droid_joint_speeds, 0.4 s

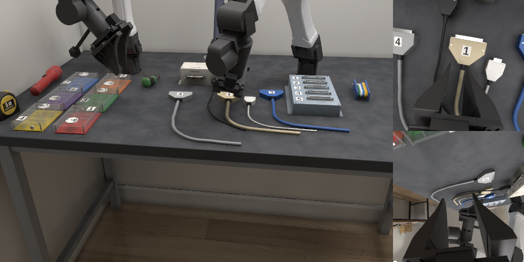R joints -1 2 107 68 50 -85, 347 -232 113, 5 64 -77, -100 9 1, 46. L joints 31 34 83 76 68 28, 297 61 55, -37 -21 -91, -3 98 -22, 26. Camera 1288 142 447, -87 -15 -47, -16 99 -2

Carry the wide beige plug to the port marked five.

[0.00, 0.00, 0.00, 0.00, 0.00, 0.00, 0.39, -0.08, -0.02, 0.06, -0.07, -0.03, -0.10, 0.66]
